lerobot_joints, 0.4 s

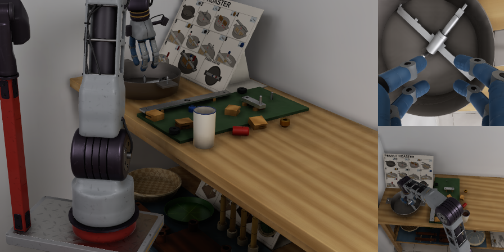R joints -9 12 98 -4 61 149, 848 71 103, 17 -4 -98, -73 -68 -10, 33, tips 18 -25 147, 18 24 146, -18 24 147, -18 -24 146. Torso joints 173. Camera -901 -531 656, 89 23 -38, 26 -97 2
{"j1.pos": -9.3, "j2.pos": 11.8, "j3.pos": 98.0, "j4.pos": -4.2, "j5.pos": 60.8, "j6.pos": 148.7, "grip.pos": 26, "thumb_x.pos": 18.1, "thumb_y.pos": -24.8, "thumb_z.pos": 146.7, "index_x.pos": 18.4, "index_y.pos": 24.0, "index_z.pos": 146.5, "middle_x.pos": -18.4, "middle_y.pos": 24.1, "middle_z.pos": 146.6, "ring_x.pos": -18.4, "ring_y.pos": -23.9, "ring_z.pos": 146.3, "t1.pos": 173.3}

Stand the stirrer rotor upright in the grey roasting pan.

{"j1.pos": 6.5, "j2.pos": 22.1, "j3.pos": 88.0, "j4.pos": 26.6, "j5.pos": 75.9, "j6.pos": 151.1, "grip.pos": 29, "thumb_x.pos": 18.1, "thumb_y.pos": -26.1, "thumb_z.pos": 146.8, "index_x.pos": 18.4, "index_y.pos": 26.1, "index_z.pos": 146.6, "middle_x.pos": -18.4, "middle_y.pos": 26.2, "middle_z.pos": 146.5, "ring_x.pos": -18.4, "ring_y.pos": -26.0, "ring_z.pos": 146.4, "t1.pos": 173.3}
